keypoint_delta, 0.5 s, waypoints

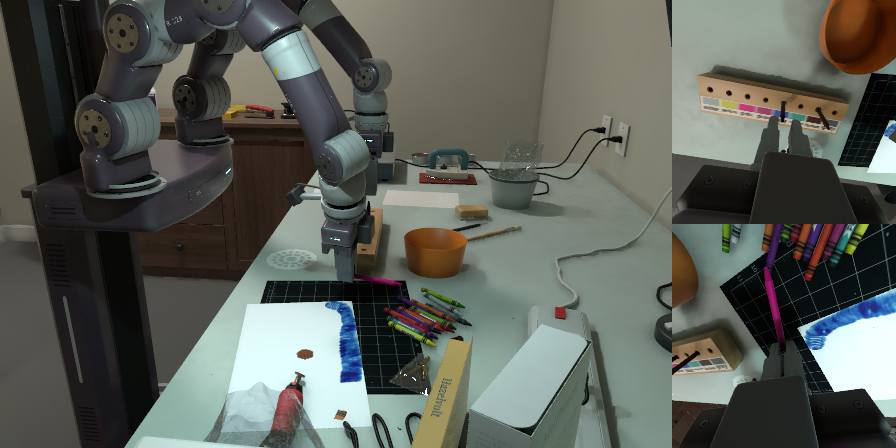R 15 389 839, 4 96 29, -30 29 -91, 7. L 67 310 1074, 0 100 1, -13 1 -99, 16. Base. Camera 442, 0 34 94, 100 1 0

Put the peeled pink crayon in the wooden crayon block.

R484502508492488526516490535 L500500500 B500500500
